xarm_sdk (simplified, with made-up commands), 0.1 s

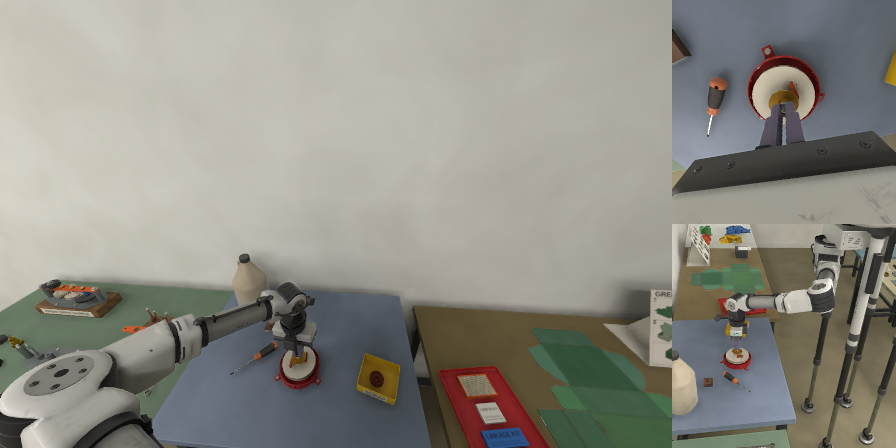R 659 109 84, 0 -1 -100, -22 -98 1, 7. Base. Camera 261 -1 747, 87 -1 -49, -1 -100 0
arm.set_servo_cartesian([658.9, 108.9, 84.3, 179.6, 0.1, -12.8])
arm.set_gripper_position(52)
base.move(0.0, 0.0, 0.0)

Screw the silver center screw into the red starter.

arm.set_servo_cartesian([657.9, 109.9, 84.3, 179.6, 0.1, -41.3])
arm.set_gripper_position(0)
base.move(-0.1, 0.1, 0.0)
